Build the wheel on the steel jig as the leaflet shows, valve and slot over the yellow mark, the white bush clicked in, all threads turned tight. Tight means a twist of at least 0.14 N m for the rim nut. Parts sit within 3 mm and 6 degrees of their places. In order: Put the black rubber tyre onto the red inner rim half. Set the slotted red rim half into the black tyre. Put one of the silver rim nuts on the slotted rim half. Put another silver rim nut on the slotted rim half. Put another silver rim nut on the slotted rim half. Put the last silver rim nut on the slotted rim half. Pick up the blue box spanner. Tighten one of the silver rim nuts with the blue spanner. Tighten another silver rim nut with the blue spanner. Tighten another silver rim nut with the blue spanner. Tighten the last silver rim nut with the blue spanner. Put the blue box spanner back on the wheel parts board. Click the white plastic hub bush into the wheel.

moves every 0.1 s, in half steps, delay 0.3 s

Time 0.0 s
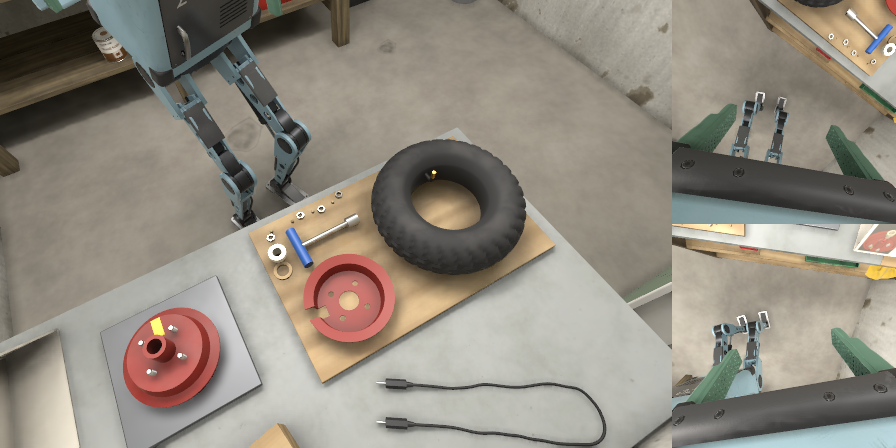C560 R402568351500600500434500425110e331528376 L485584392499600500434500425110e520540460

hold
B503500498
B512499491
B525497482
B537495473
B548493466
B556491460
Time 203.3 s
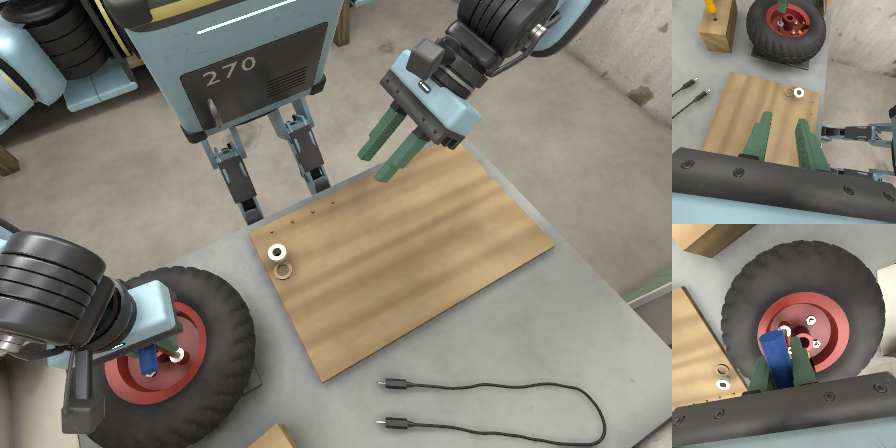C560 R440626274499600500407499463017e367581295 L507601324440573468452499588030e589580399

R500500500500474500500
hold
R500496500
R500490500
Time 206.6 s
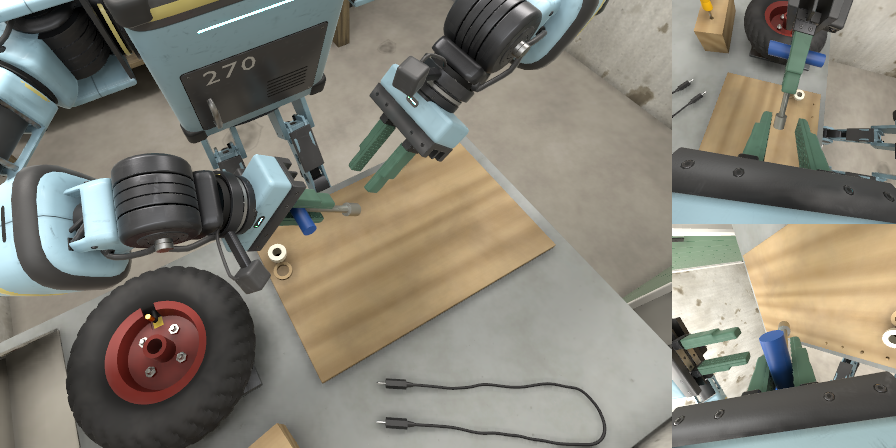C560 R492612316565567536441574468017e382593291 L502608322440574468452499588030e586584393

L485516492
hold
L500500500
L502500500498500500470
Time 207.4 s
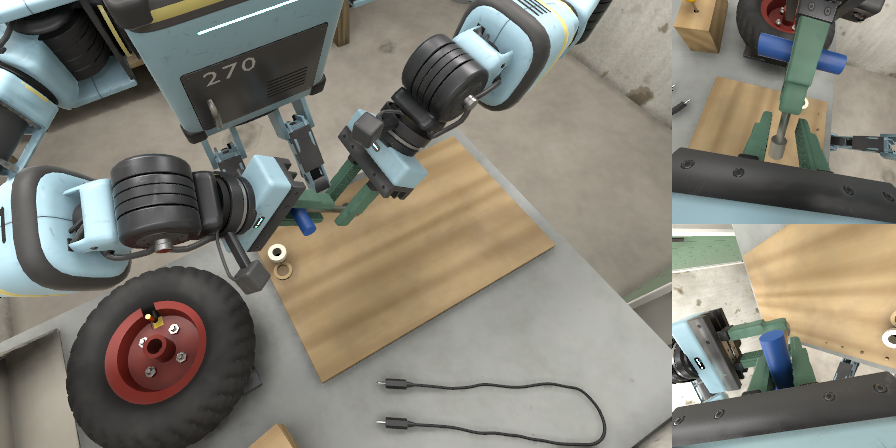C560 R492612316565567536441574468017e382594291 L495617318441573467452500588021e583587388

hold
hold
hold
R500500500500500500533
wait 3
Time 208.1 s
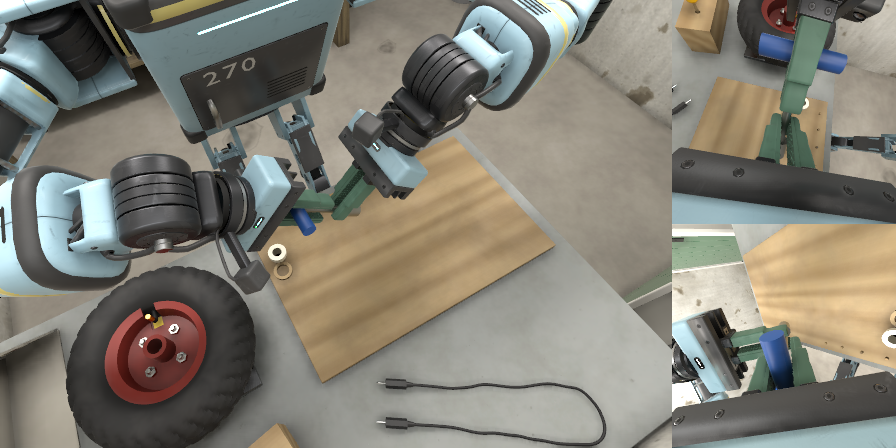C560 R492612316565567536441574468017e382594291 L495617318441573467451500587009e583587388

hold
hold
R485486492
R458458477
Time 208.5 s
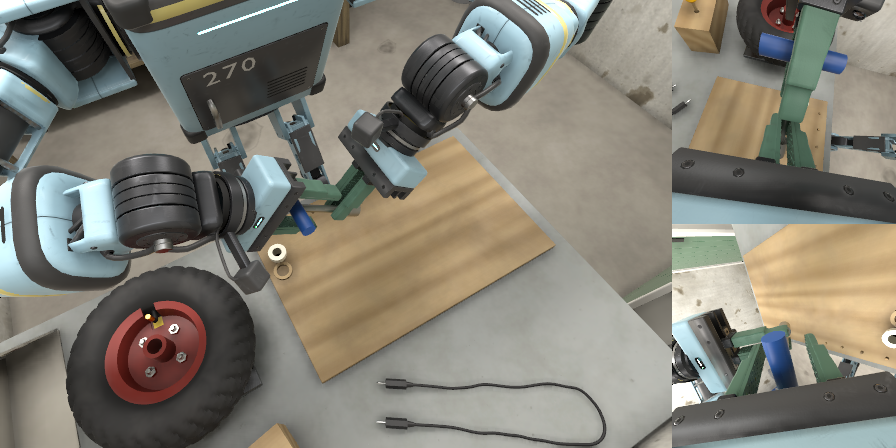C560 R492612316565567536441574468050e382594291 L495617318441574467452500588009e583587388

R439446469498500504500e448466512 L499514508507500491500
R433454468493500511500 L498540520515500472500
R435476472487500523500 L497558528523500456500
R435500474482500534500 L498564532526500451500
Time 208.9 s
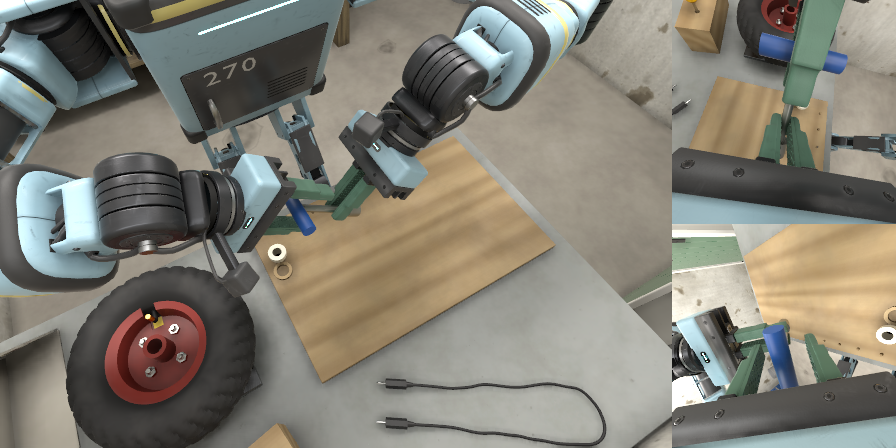C560 R486606312564568536441574468050e375590292 L495617318441574468452500588009e583586387

R436514476477500542500 L502562532526500451500
R434518478476500546500 L502560532526502453500e443470439
R434516480474500547500 L500558530523502456500e440476443
R432516478474500547500 L501560526519500462500
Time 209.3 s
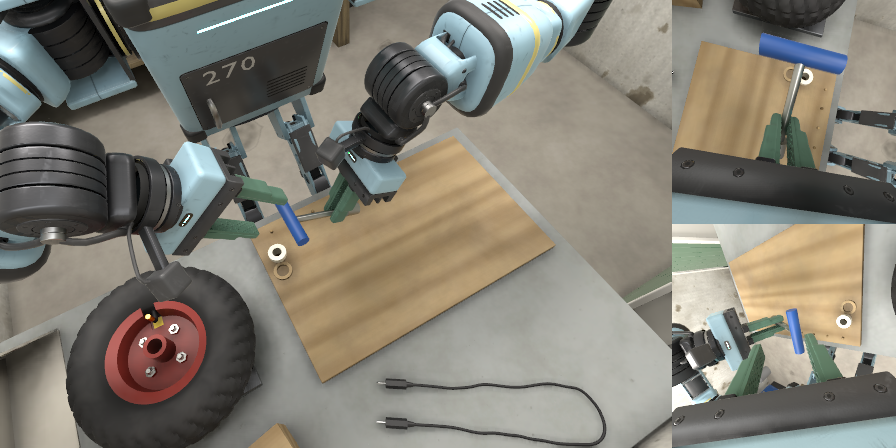C560 R472603306551582528428558461050e371582293 L494630324467593482452500588009e574579376

R434512478474500545500 L502560518513500473500
R434512478474500545500 L501564508
R450508484480500536500e512478497 L500554502
R475504491490500519500e508486499 L500540502500500500500
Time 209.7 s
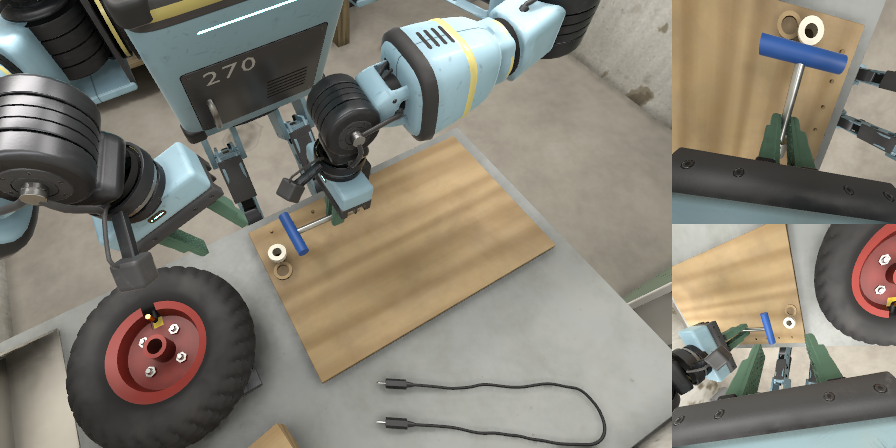C560 R457606302520597511415523453050e374576292 L494643330497600498453500588009e563578366

Re502490500 L500522500
R500500500
hold
hold
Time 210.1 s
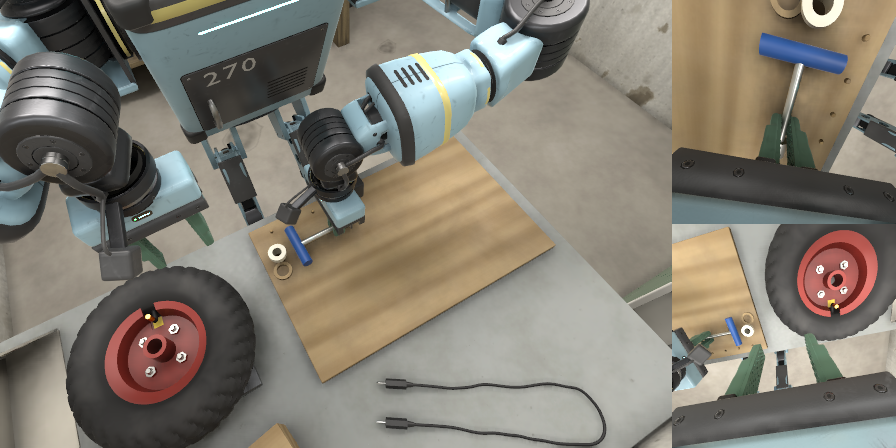C560 R449607299500600500412500452050e375573292 L495653331500600500453500588009e562583365

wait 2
R500502502
hold
R500502500
hold
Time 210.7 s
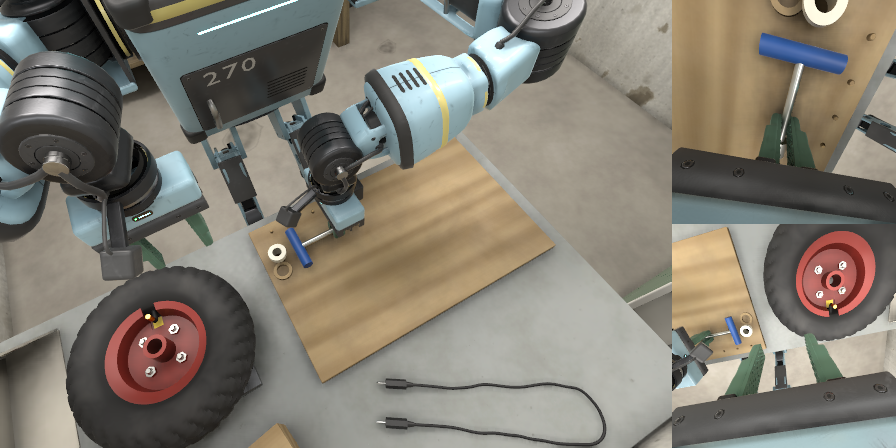C560 R449607299500600500412500452050e375572292 L494654331500600500453500588009e562583365

hold
L500500500500500500517
hold
hold
hold
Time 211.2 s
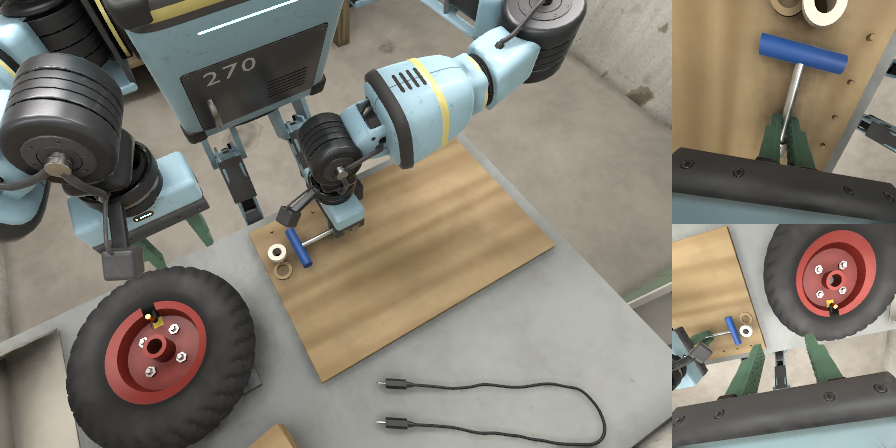C560 R449607299500600500412500452050e375573292 L494654331500600500453500588009e562583365

L500494500
L500464500
L502432502
L515424510e518452516
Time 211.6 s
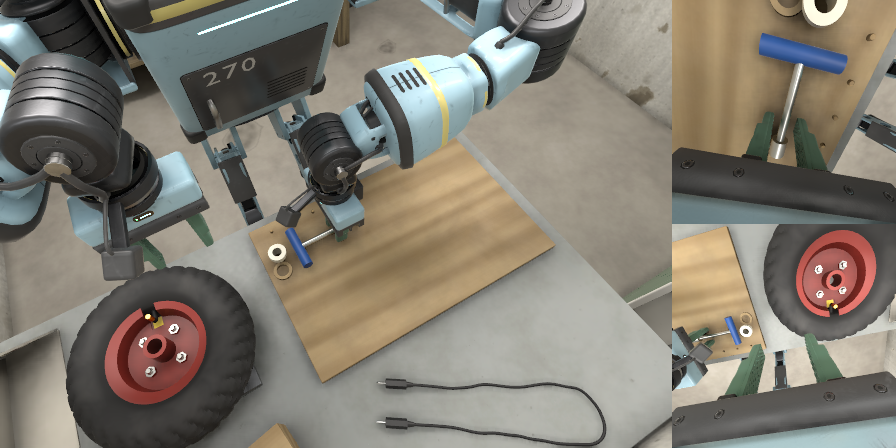C560 R449607299500600500412500452050e375573292 L494654331500600500453500588026e562583365

L530432518e531456528
L553444528e549462546
L572456539
L583460544
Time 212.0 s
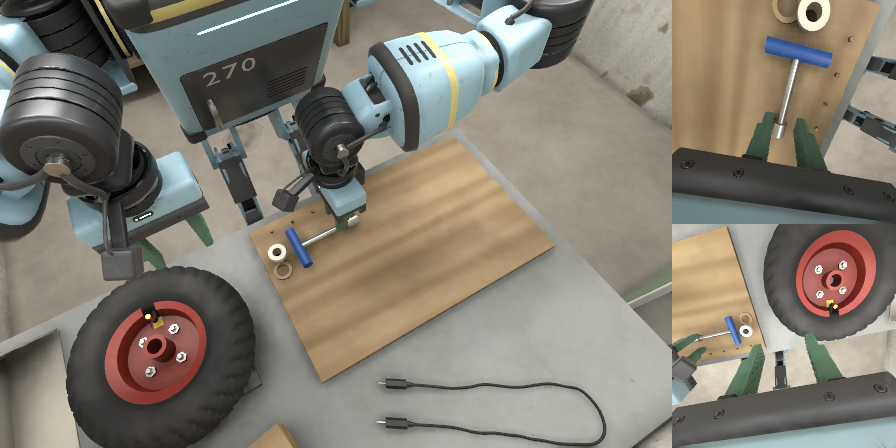C560 R449607299500600500412500452050e375572292 L496640332500600500453500588026e566574368

L585462546
L583460544
L583460544
L583462546e545486592
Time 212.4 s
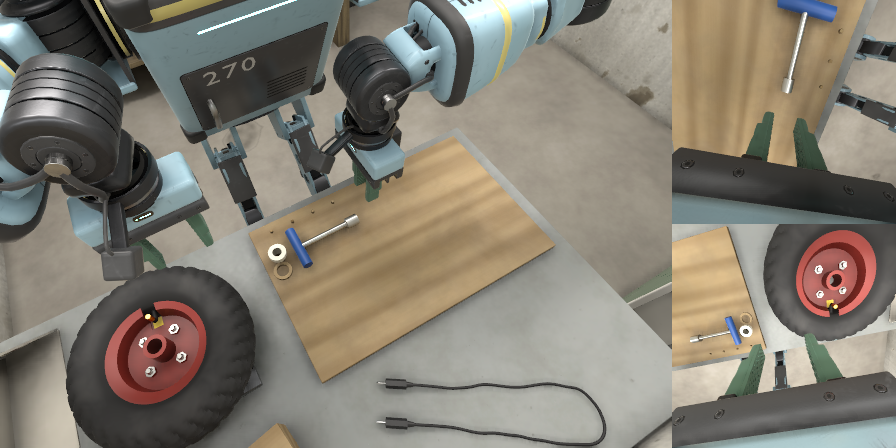C560 R449607299500600500412500452050e375572292 L512630340500600500453500588026e579570383

L583462546e539484595
L583462546
L583460544
L583460544
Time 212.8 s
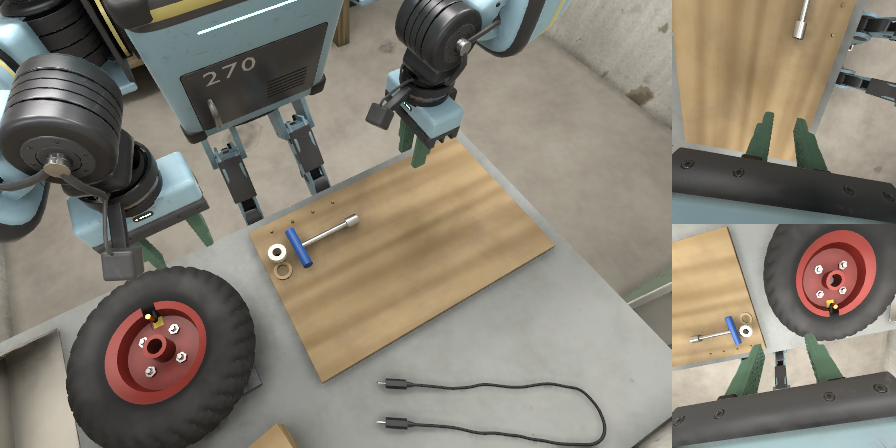C560 R449607299500600500412500452050e375573292 L530622350500600500453500588026e589567404

L585460544
L585462544
R504502502500496500497 L577464543
R516518516500468500500 L549478528
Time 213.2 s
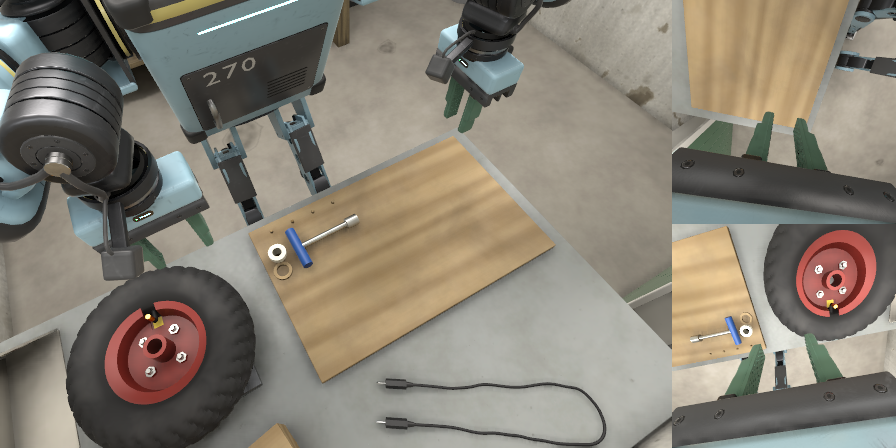C560 R449607299500600500412500452050e375573292 L548613360500600499453500588026e594568424

R531536528500438500500
R538544533500424500500
R540544535500420500500
R538544535498420500500
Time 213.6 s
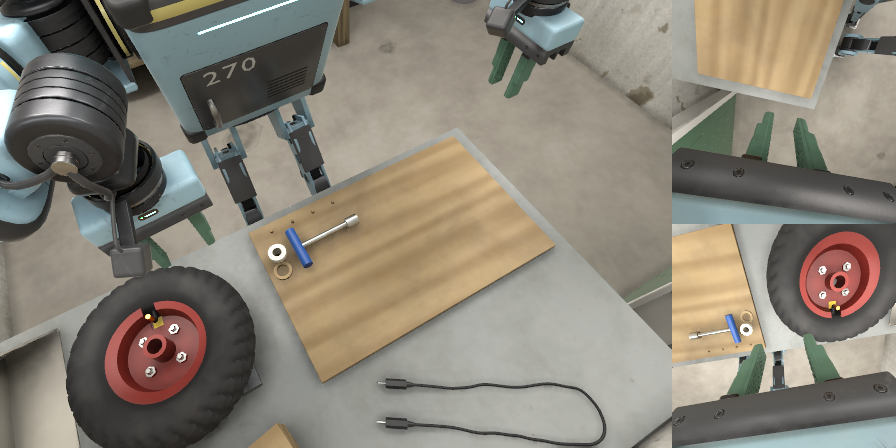C560 R451610302500600500421500438047e378575291 L561607367500600499453500588026e595569435

R538544535498422500500
R536546533500426500500e541522493
R533550530500436500500
R527556525500460498500
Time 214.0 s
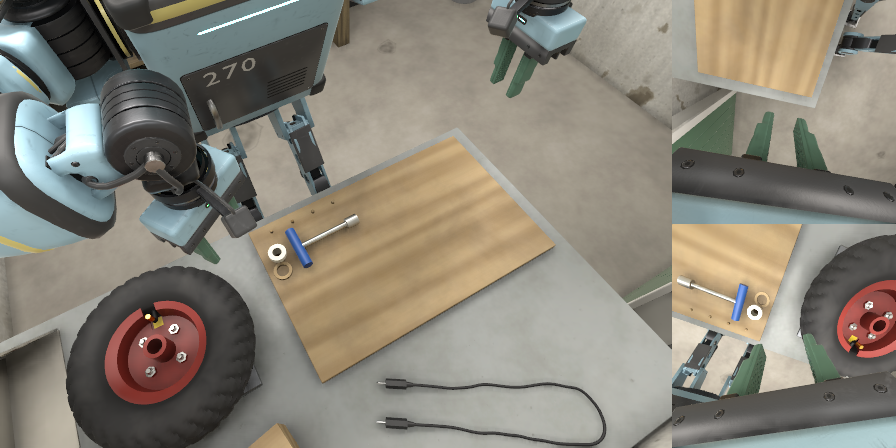C560 R460619309500600499469499405047e388581288 L561607367500600500453500588026e595569435

R524560521 L500500500
R520562518
R516560516
R511538509
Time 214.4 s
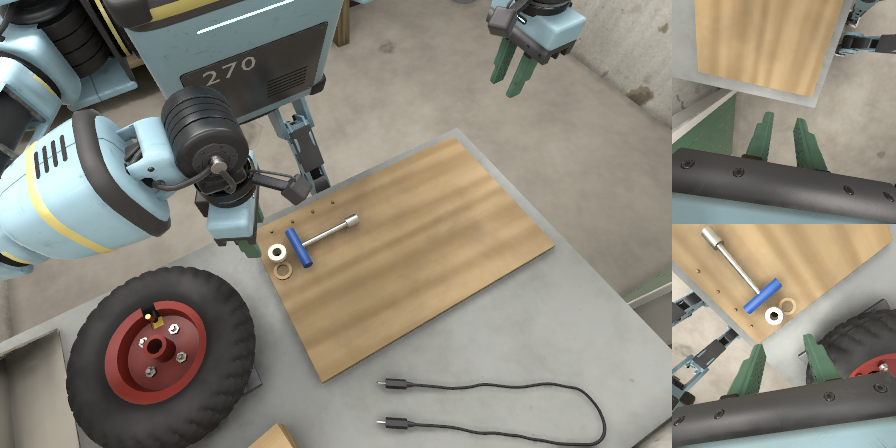C560 R466631315500600500507500400047e396587288 L561607367500600500453500588026e595569435

R504514502
hold
hold
hold
